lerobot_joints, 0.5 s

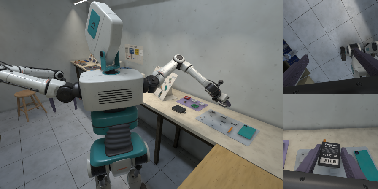R joints 127 53 83 105 135 61 -104, -24 -837 959, 11 -79 -60, -99 -14 0, 57. L joints -5 112 4 138 104 -73 48, 288 327 915, 0 0 -100, 0 -100 0, 128. Torso joints 318. Base. Camera -701 75 1446, 86 -29 -42, -31 -95 2
{"right_j1.pos": 126.7, "right_j2.pos": 53.2, "right_j3.pos": 83.0, "right_j4.pos": 104.6, "right_j5.pos": 134.5, "right_j6.pos": 61.4, "right_j7.pos": -103.9, "right_grip.pos": 45, "left_j1.pos": -5.3, "left_j2.pos": 112.4, "left_j3.pos": 4.1, "left_j4.pos": 138.4, "left_j5.pos": 104.0, "left_j6.pos": -72.5, "left_j7.pos": 48.2, "left_grip.pos": 100, "t1.pos": 318.0, "forward.pos": 0.0, "left.pos": 0.0, "turn_left.pos": 0.0}

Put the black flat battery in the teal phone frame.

{"right_j1.pos": 124.9, "right_j2.pos": 25.3, "right_j3.pos": 88.0, "right_j4.pos": 125.3, "right_j5.pos": 131.3, "right_j6.pos": 46.5, "right_j7.pos": -93.6, "right_grip.pos": 43, "left_j1.pos": -5.1, "left_j2.pos": 112.3, "left_j3.pos": 3.8, "left_j4.pos": 138.4, "left_j5.pos": 104.0, "left_j6.pos": -72.5, "left_j7.pos": 48.0, "left_grip.pos": 100, "t1.pos": 318.2, "forward.pos": 0.2, "left.pos": 0.1, "turn_left.pos": 0.0}
